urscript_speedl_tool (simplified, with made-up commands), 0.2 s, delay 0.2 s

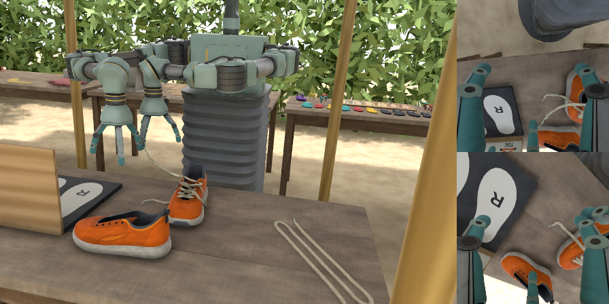R -320 377 1077, 0 100 -1, 99 -1 -15, 142, tips 0 -82 146, 71 41 147, -71 40 147. L -239 379 1234, 1 100 -1, 98 0 20, 142, tips 0 82 146, 71 -41 147, -71 -41 146. Base. Camera 535, 1 32 95, 100 -5 0

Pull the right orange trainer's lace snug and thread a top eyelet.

right: speedl(in_tool([0.008, -0.010, 0.175, -0.01, 0.00, 0.03]), a=5)
right: rq_move(0)
right: set_thumb([0.000, 0.000, 0.000])
right: set_index([0.000, 0.000, 0.000])
right: set_middle([0.000, 0.000, 0.000])
left: speedl(in_tool([0.005, -0.003, 0.181, 0.00, 0.00, 0.00]), a=5)
left: rq_move(0)
left: set_thumb([0.000, 0.000, 0.000])
left: set_index([0.000, 0.000, 0.000])
left: set_middle([0.000, 0.000, 0.000])
set_base([0.000, 0.000, 0.00])
